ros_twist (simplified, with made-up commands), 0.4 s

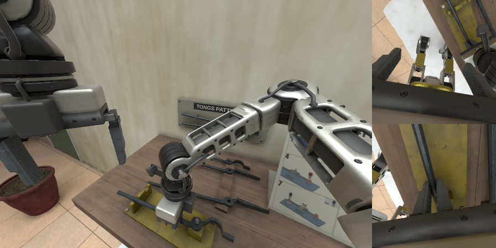R 324 -82 869, 0 1 -100, 74 -67 0, 11. L 333 73 1108, 0 0 -100, 0 -100 0, 110. Base. Camera 126 -33 1254, 85 -32 -42, -35 -94 0

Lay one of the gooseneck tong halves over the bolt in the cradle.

right_twist: {linear: {x: 0.000, y: -0.002, z: -0.005}, angular: {x: 0.01, y: 0.01, z: 0.00}}
right_gripper: {position: 0.028}
left_twist: {linear: {x: 0.000, y: 0.000, z: 0.000}, angular: {x: 0.00, y: 0.00, z: 0.00}}
left_gripper: {position: 0.110}
cmd_vel: {linear: {x: 0.000, y: 0.000}, angular: {z: 0.000}}
